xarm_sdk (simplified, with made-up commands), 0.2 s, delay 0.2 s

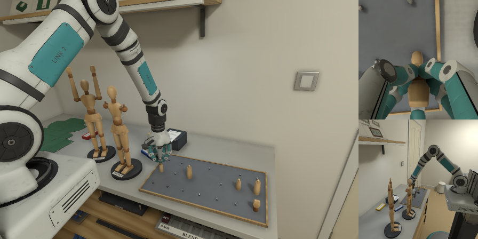R 533 -109 81, -1 2 -100, 92 40 0, 11, tips 0 -13 146, 13 -5 146, 8 12 147, -9 11 147, -12 -4 147. Camera -141 -408 600, 88 26 -41, 26 -96 -4
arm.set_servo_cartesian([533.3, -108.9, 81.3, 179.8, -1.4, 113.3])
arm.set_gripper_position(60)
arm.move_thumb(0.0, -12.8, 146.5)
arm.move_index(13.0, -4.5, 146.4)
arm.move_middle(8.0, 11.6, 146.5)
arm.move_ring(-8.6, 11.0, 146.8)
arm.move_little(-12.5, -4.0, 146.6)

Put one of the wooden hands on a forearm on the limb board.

arm.set_servo_cartesian([533.7, -109.2, 71.8, 179.7, -1.3, 113.3])
arm.set_gripper_position(0)
arm.move_thumb(0.0, -0.8, 139.6)
arm.move_index(-0.9, 1.4, 137.5)
arm.move_middle(-1.9, -1.4, 136.7)
arm.move_ring(3.3, -2.1, 136.8)
arm.move_little(0.6, -1.0, 139.3)
